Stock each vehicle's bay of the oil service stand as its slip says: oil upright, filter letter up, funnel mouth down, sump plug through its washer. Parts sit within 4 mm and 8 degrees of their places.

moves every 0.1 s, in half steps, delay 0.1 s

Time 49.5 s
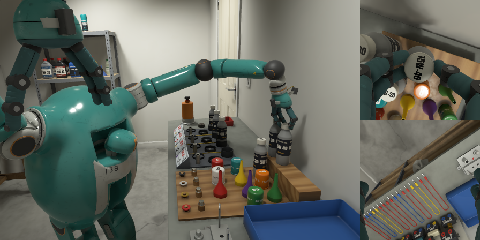C517 R456521338500600501550499586126t500425646i512574647m488574647e389492355 L604579478532594512532501405027t500523645i512479646m488478646e526527517

L495424497t500488496i500509497m500510497
L486400496t500486496i500510497m500511497
L473392499t500485494i500511496m500513496
L459398507t500484494i500512496
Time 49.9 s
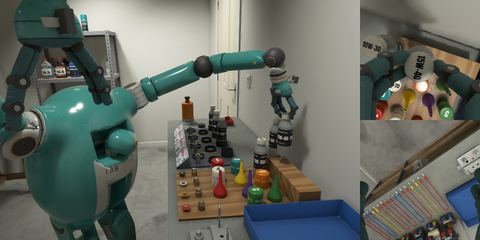C517 R456521338500600501550499586126t500425646i512574647m488574647e389491355 L602565478532594511532500405027t500523645i512479646m488478647e525522515

L445416527
L434440553500500500500
L431474572500502500500e460486601
L434502584e456500608
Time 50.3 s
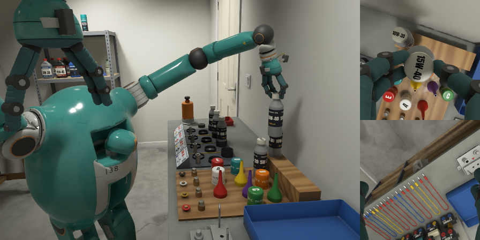C517 R456521338500600501550499586126t500425646i512574647m488574647e389491355 L591547483533594511532500405027t500522645i512479646m488478647e520514525

L439522589499502502500e452514607
L444536591
L448530592500502500500
L450538594
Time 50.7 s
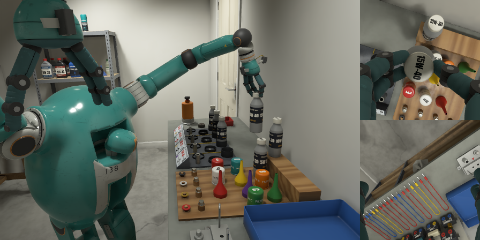C517 R456521338500600501550499586126t500425646i512574647m488574647e389491355 L578551502533594510531500405027t500522645i512479646m488478647e509516547

L450538594499502502500
L450538592499504502500
L451544588
L453552583
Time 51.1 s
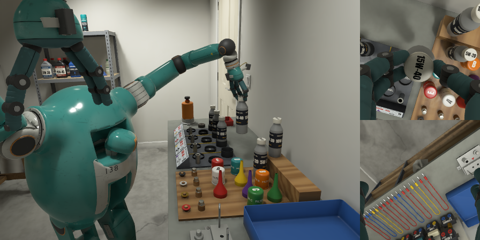C517 R456521338500600501550499586126t500425646i512574647m488574647e389491355 L567560522533594510529500404027t500522645i512479646m488478647e496524565

L456564571e430540552
L462578558502502501500
L473580538
L484570522
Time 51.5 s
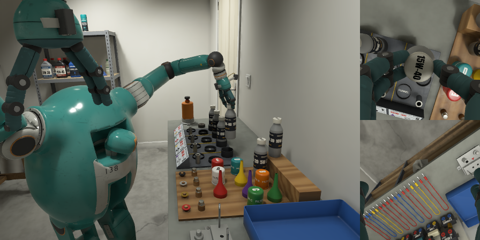C517 R456521338500600501550499586126t500425646i512574647m488574647e389491355 L558574537533594510528500404027t500522645i512479646m488478647e481532576

L494544509
L498518501
hold
hold
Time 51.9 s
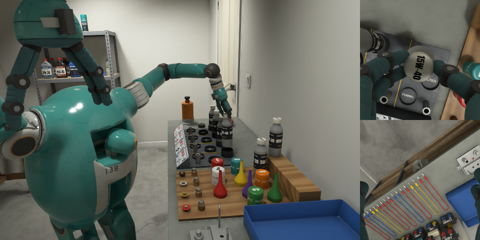C517 R456521338500600501550499586126t500425646i512574647m488574647e389491355 L556584540533594510527501404027t500522645i512479646m488477647e477533578

L500498500
L502506501499500502500
L504520499498500506500
L505532497
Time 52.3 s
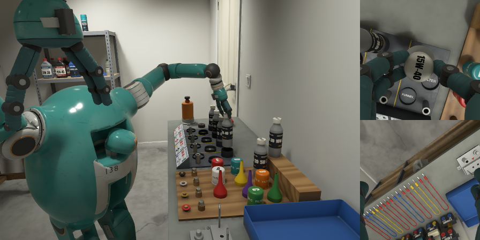C517 R456521338500600501550499586126t500425646i512574647m488574647e389491355 L556585540533594510527501404027t500522645i512479646m488478647e477533578

L502540499501500502500
L498544499
L498540499500500500500
L500532500e502506501
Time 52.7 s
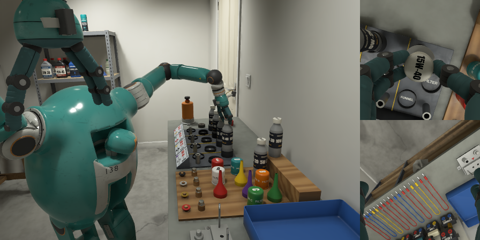C517 R456521338500600501550499586126t500425646i512574647m488574647e389491355 L557593540530595510528502404027t500522645i512479646m488478647e479532577

L500522500
L500512500
hold
hold
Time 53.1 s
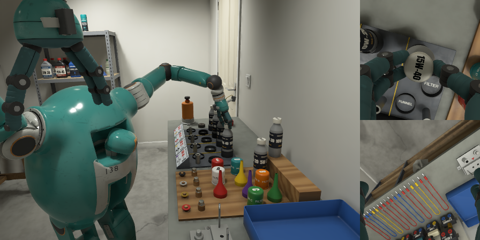C517 R456521338500600501550499586126t500425646i512574647m488574647e389491355 L557598540531595510528501404026t500522645i512479646m488477647e479533577

hold
L498506499t500489496i500509497m500511497
Lt500496499i500503499m500504499
Lt500501500i500499500m500499500
L499506502t500502500i500498500m500498500
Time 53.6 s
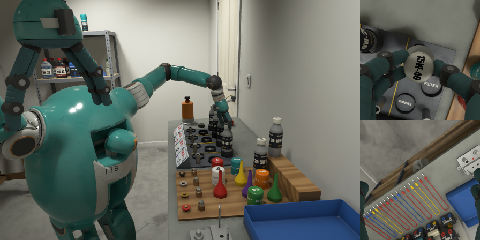C517 R456521338500600501550499586126t500425646i512574647m488574647e389491355 L557598539531595510528501404027t500523645i512479646m488477647e480533577

Lt500503500i500497500m500497500
Lt500504500i500496500m500496500
Lt500512500i500487500m500489500
Lt500513501i500483500m500488500
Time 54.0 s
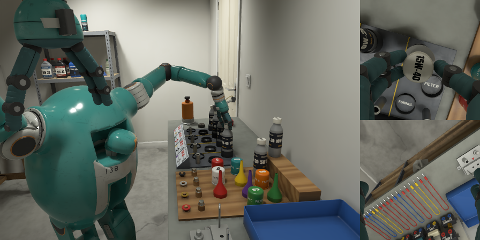C517 R456521338500600501550499586126t500425646i512574647m488574647e389492355 L557599540530595510528501404034t500526645i512475646m488474647e480533577

Lt500510500i500488500
Li500495500
Li500501500
Li500501500
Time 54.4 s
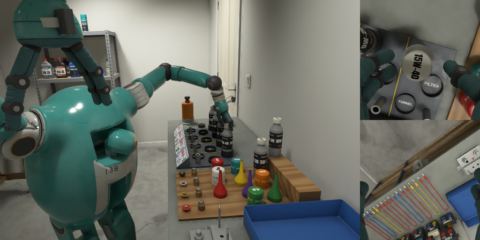C517 R456521338500600501550499586126t500425646i512574647m488574647e389492355 L556599540530595510528501404060t500539645i512461647m488462647e480533577

L500494500
L501472498
L500452492
L501450467499504502500
L504462441499510504500
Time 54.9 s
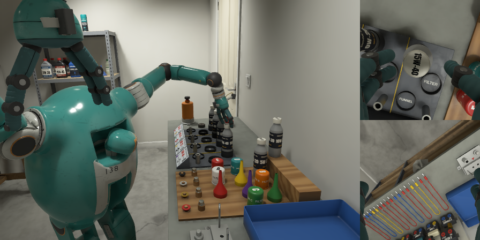C517 R456521338500600501550499586126t500425646i512574647m488574647e389492355 L556594539530595510528501404060t500539645i512462647m488462647e479533577

L505482419498520506500
L506498408498530508500
L507508405499534510500
L506514402499536510500
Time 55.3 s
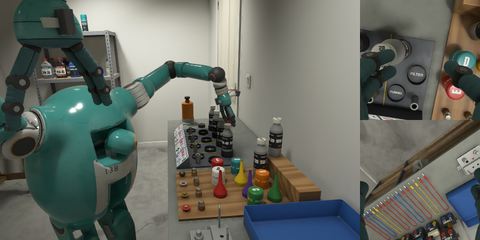C517 R456521338500600501550499586126t500425646i512574647m488574647e389492355 L557589523528596505514501401060t500539645i512462647m488462647e488529572

L506518400499536510500
L506520400499536510500
L506522400499536510500e560480433
L506522402501536511500
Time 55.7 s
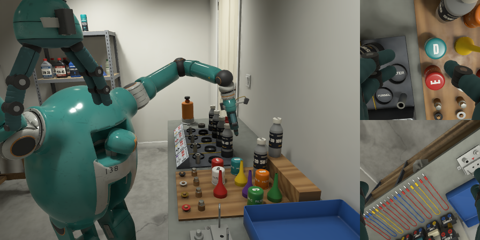C517 R456521338500600501550499586126t500425646i512574647m488574647e389491355 L559592502521598499487501401060t500539645i512462647m488462647e502526561

L506518400502536509500
L504522402502536509500
L504522400502536509500
L507522398504536509500
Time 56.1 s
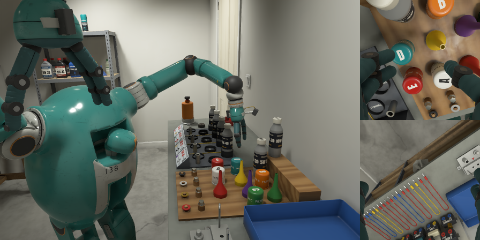C517 R456521338500600501550499586126t500425646i512574647m488574647e389491355 L560596481513599496461501408060t500539645i512462647m488462647e514523545

L507522398504536509500
L504522400504536507500e537508400
L504524400506536508500
L504528400507536506500
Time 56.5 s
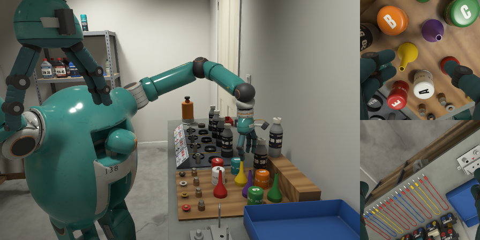C517 R456521338500600501550499586126t500425646i512574647m488574647e389491355 L561601459505600497438500422060t500539645i512462647m488462647e524525525

L503542404505530505500
L505550412503524505500
L504554441501514502500
L500548469
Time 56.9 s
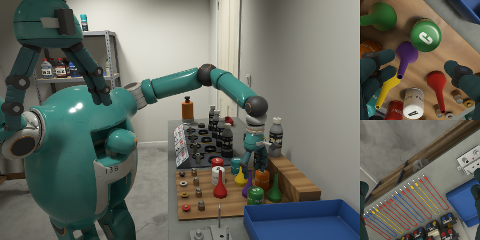C517 R456521338500600501550499586126t500425646i512574647m488574647e389491355 L562609439500600500422500438060t500539645i512462647m488462647e529532502

L501530490
L501510498
hold
L500500500
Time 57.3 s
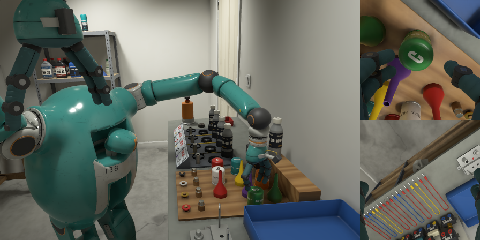C517 R456521338500600501550499587126t500425646i512574647m488574647e389491355 L562616435500600500421500439060t500539645i512462647m488462647e529537497

L502502501
L505514503
L507528506
L505536503
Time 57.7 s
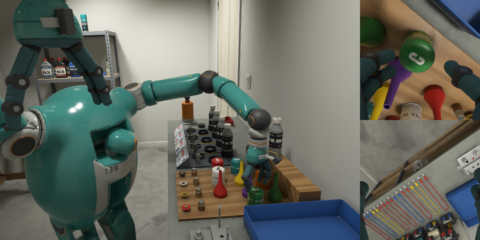C517 R456521338500600501550499586126t500425646i512574647m488574647e389491355 L563618435500600500421500439060t500539645i512462647m488462647e530537497

L502534501
L500530500
L500524500
L500514500
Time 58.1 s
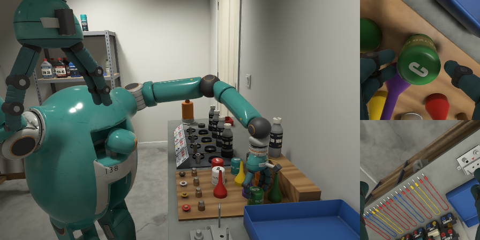C517 R456521338500600501550499586126t500425646i512574647m488574647e389491355 L563625435500600500421500439060t500539645i512462647m488462647e530541497

hold
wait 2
Lt500495500i500505500m500505500
hold
Lt500495500i500505500m500505500
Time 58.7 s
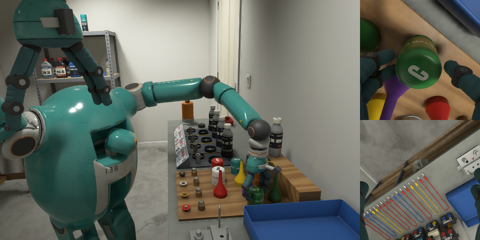C517 R456521338500600501550499586126t500425646i512574647m488574647e389491355 L563626435500600500421500439058t500538645i512463647m488463647e530542496

Lt500495500i500505500m500505500
Lt500495500i500505500m500505500
Lt500501500i500501500m500500499
Lt500495499i500503499m500504499
Lt500490498i500507499m500508499
Lt500485497i500510498m500511498
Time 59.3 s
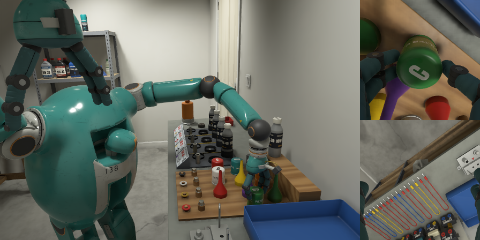C517 R456521338500600501550499586126t500425646i512574647m488574647e389491355 L563626435500600500421500439048t500533645i512468647m488467647e530542496

Lt500487497
L500486500t500486497i500511498m500511498
L499458502e497470505
L501426502
L500402506
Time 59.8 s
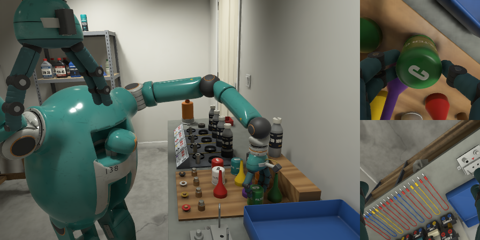C517 R456521338500600501550499586126t500425646i512574647m488574647e389491355 L563622435500600500421500439046t500532645i512469647m488468647e530540497

L498394516
L495394528
L491410549500496500500
L486436575500490500500
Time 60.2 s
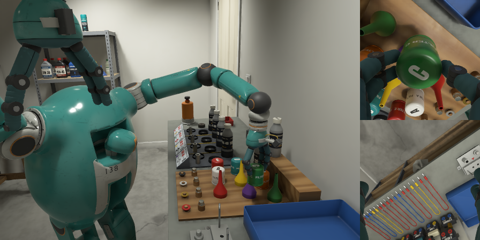C517 R456521338500600501550499586126t500425646i512574647m488574647e389491355 L562601439500600500421500439046t500532645i512469647m488468647e528529503

L481468594502486501500
L476494603502484501500e476480597
L473508607500484500500
L471512606499482502500
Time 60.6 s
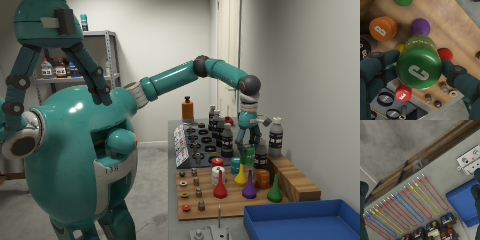C517 R456521338500600501550499586126t500425646i512574647m488574647e389491355 L558593457501600500426501432046t500532645i512469647m488468647e524522522

L472512604499482502500
L469514606502484501500
L467512605502484501500
L467512605502484501500
